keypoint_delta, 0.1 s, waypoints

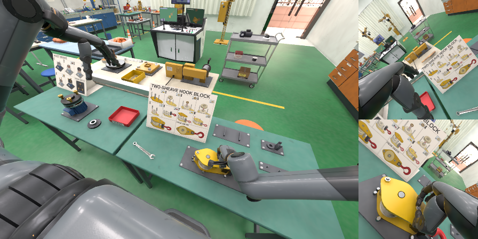R 201 567 253, -2 100 -1, 23 2 97, 2, tips 17 32 107, 25 55 108, 6 45 63, -14 42 57. L -273 190 425, 0 100 0, -40 0 -92, 96, tips 17 13 122, 29 -106 123, 6 -107 125, -18 -107 121. Base. Camera 1437, 0 73 68, 100 0 0

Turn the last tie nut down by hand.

R499502496497501508509500493t501506499i500495497m500500500r500500500 L499500500 B500500500
